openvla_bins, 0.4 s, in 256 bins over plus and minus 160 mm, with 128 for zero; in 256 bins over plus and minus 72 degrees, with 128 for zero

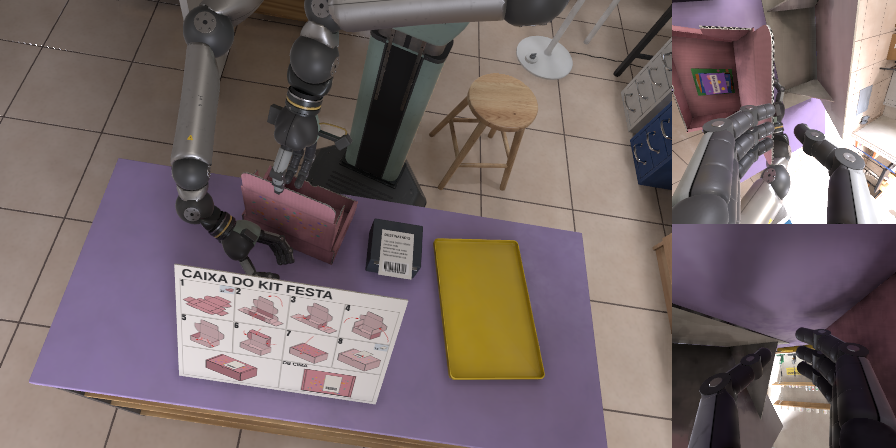R -132 99 1093, 69 58 43, 40 -80 45, 28, tips 0 -24 145, 23 22 147, 0 22 147, -23 22 146. L -95 -81 885, -27 76 59, -31 51 -80, 22, tips 0 21 145, 23 -19 147, 0 -19 147, -23 -19 147. Base. Camera 1899, 10 -44 -89

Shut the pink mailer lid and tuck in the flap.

133 124 131 128 128 127 56 128 128 128 128 128 128 128 128 128 128 128 128 129 133 140 128 128 127 39 128 126 127 128 129 128 128 130 127 128 128 128 128 128 128
